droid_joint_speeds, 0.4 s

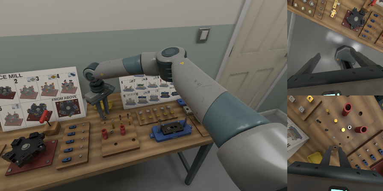R joints 95 12 -108 72 -80 76 25, 703 -40 883, 0 0 -100, -54 84 0, 28. L joints 110 75 -77 127 -64 112 -98, 391 403 1125, -1 0 -100, 41 -91 0, 128. Torso joints 676. Base. Camera 135 -32 1415, 73 -32 -61, -39 -92 0

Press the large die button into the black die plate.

[-0.06, -0.01, -0.02, -0.01, -0.04, -0.05, 0.01, 0.78, 0.00, 0.00, 0.00, 0.00, 0.00, 0.00, 0.00, 0.00, 0.000, 0.000, 0.000, 0.000]
